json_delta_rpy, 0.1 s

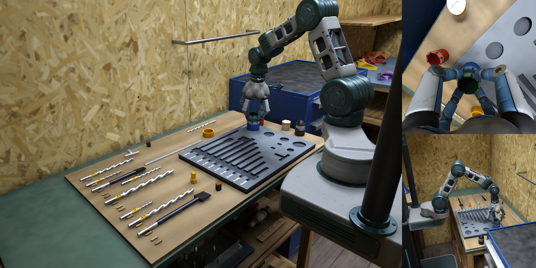R 551 -228 96, 10 -4 -99, 0 100 -4, 41, tips 0 -31 157, 31 0 157, 0 30 157, -30 0 157. Base. Camera -178 757 567, 67 -62 -42, -69 -73 -3

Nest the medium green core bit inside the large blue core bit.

{"arm": {"grip": 0.28, "thumb": {"thumb_x": 0.0, "thumb_y": -2.4, "thumb_z": 0.1}, "index": {"index_x": 2.4, "index_y": 0.0, "index_z": 0.1}, "middle": {"middle_x": 0.0, "middle_y": 2.2, "middle_z": 0.1}, "ring": {"ring_x": -2.2, "ring_y": 0.0, "ring_z": 0.1}}}
